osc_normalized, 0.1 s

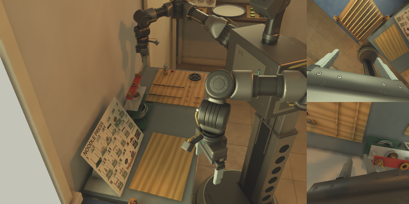R 436 -600 287, -1 -1 -100, 12 99 -1, 34. L 517 391 472, 0 0 -100, 0 -100 0, 110. Base. Camera 830 888 1168, -22 -76 -61, -95 31 -4

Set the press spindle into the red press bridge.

[-0.095, -0.098, -0.067, 0.003, 0.001, 0.115, 0.31, 0.000, 0.000, 0.000, 0.000, 0.000, 0.000, -1.00, 0.000, 0.000, 0.000]
